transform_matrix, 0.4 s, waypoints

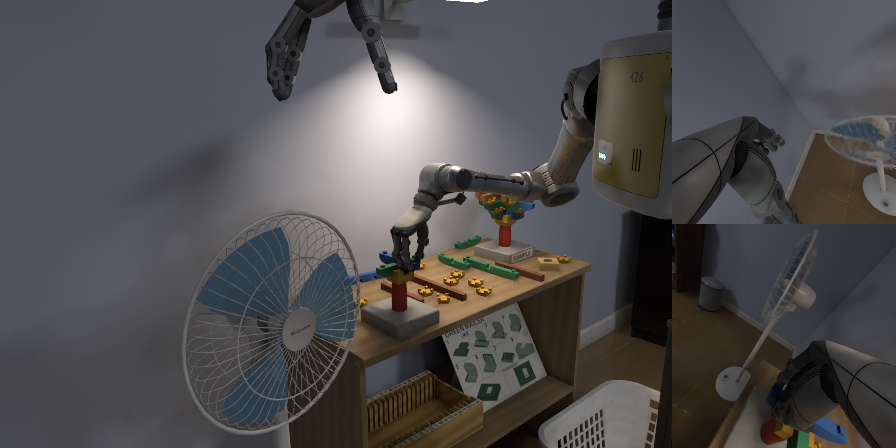R 440 -370 182, -1 3 -100, 83 56 1, 13, tips 16 35 134, 26 64 135, 8 65 135, -11 47 61. L 599 269 630, 0 0 -100, -100 0 0, 104, tips 9 10 133, 25 -112 135, 6 -113 135, -11 -113 131. Base. Camera 586 893 629, 3 -97 -26, -100 -2 -5
right matrix: -0.562 0.827 -0.011 0.440 0.827 0.562 0.032 -0.370 0.032 0.009 -0.999 0.182; gripper: 0.013; thumb: 0.016 0.035 0.134; index: 0.026 0.064 0.135; middle: 0.008 0.065 0.135; ring: -0.011 0.047 0.061
left matrix: 0.001 -1.000 -0.001 0.599 -1.000 -0.001 0.001 0.269 -0.001 0.001 -1.000 0.630; gripper: 0.104; thumb: 0.009 0.010 0.133; index: 0.025 -0.112 0.135; middle: 0.006 -0.113 0.135; ring: -0.011 -0.113 0.131
base: 0.000 0.000 0.000

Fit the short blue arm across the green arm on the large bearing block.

right matrix: -0.561 0.828 -0.011 0.440 0.827 0.561 0.031 -0.369 0.032 0.009 -0.999 0.177; gripper: 0.000; thumb: 0.019 0.056 0.126; index: 0.024 0.053 0.132; middle: 0.007 0.055 0.131
left matrix: 0.002 -1.000 0.000 0.599 -1.000 -0.002 0.001 0.269 -0.001 0.000 -1.000 0.630
